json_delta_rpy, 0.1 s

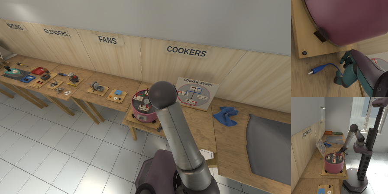R 428 182 8, 29 -25 -92, 66 75 0, 14, tips 17 26 107, 17 67 108, 6 44 74, -10 40 66, -21 39 60. Base. Camera 9 190 795, 56 28 -78, 45 -89 0

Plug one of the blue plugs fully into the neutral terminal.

{"arm": {"position": {"x": 0.2, "y": 0.7, "z": -1.7}, "grip": 0.07}}
